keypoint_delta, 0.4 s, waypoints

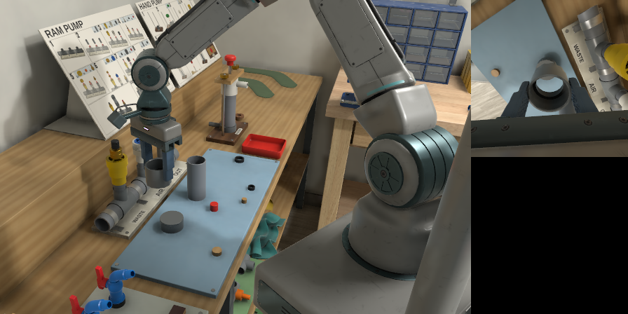R -151 478 812, 1 100 0, -76 0 65, 55. Base. Camera 1433, 2 48 88, 100 -4 0

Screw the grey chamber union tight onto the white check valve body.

R462456592507500541492500457 B500500500
